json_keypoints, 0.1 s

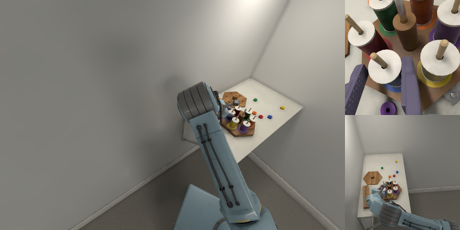R 605 124 76, 42 -75 -51, -87 -49 0, 44. Base. Camera 10 218 655, 59 28 -76, 43 -90 0
{"arm": {"points": [554.2, 214.5, 136.6, 632.7, 139.9, 75.8, 576.8, 108.7, 75.6]}, "base": [0.0, 0.0, 0.000]}

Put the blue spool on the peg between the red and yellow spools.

{"arm": {"points": [553.3, 214.1, 150.6, 631.8, 139.5, 89.8, 575.9, 108.3, 89.6]}}
